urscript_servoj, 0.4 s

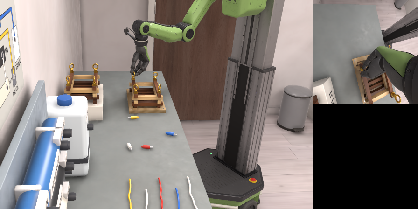R joints 34 -2 74 -108 169, 598 -160 128, 59 14 -80, -78 -15 -60, 8, tips 15 33 126, 21 56 126, 3 56 127, -10 40 66. Torso joints 872. Base. Camera 1579 1264 784, -56 -70 -43, -79 61 5
servoj([0.5885, -0.0286, 1.2915, -1.8820, 2.9484])
rq_move(235)
set_thumb([0.015, 0.033, 0.126])
set_index([0.021, 0.056, 0.126])
set_middle([0.003, 0.056, 0.127])
set_ring([-0.010, 0.040, 0.066])
set_torso([0.872])
set_base([0.000, 0.000, 0.0000])

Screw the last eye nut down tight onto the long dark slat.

servoj([0.5642, -0.0051, 1.3630, -1.9095, 2.6575])
rq_move(202)
set_thumb([0.015, 0.027, 0.125])
set_index([0.021, 0.063, 0.125])
set_middle([0.003, 0.065, 0.127])
set_ring([-0.010, 0.041, 0.065])
set_base([0.000, 0.000, 0.0006])
